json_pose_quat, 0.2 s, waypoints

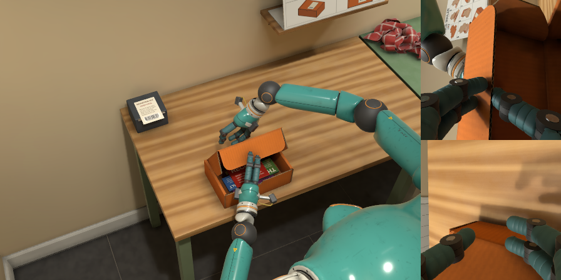R 644 9 109, 19 50 -85, 3 -86 -50, 30, tips 0 -25 145, 12 24 147, -12 22 146. L 502 6 156, 77 -61 19, 21 -3 -98, 5, tips 0 6 145, 12 -11 146, -12 -21 149. Base. Camera -251 552 1364, 57 -30 -77, -49 -87 -2
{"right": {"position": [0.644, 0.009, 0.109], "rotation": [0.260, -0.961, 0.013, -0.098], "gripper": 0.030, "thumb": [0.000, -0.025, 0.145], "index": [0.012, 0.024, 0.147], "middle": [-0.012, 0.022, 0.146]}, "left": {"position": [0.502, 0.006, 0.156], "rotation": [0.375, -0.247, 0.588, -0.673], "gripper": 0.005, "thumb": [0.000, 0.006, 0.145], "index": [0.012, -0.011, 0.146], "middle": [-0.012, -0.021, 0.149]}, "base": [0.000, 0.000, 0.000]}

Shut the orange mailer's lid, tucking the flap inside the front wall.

{"right": {"position": [0.637, 0.007, 0.129], "rotation": [0.186, -0.979, 0.024, -0.082], "gripper": 0.031, "index": [0.012, 0.024, 0.146], "middle": [-0.012, 0.023, 0.145]}, "left": {"position": [0.503, 0.006, 0.151], "rotation": [0.375, -0.246, 0.591, -0.671], "gripper": 0.000, "thumb": [0.000, 0.000, 0.142], "index": [0.012, -0.008, 0.144], "middle": [-0.012, -0.003, 0.143]}, "base": [0.001, 0.000, 0.000]}
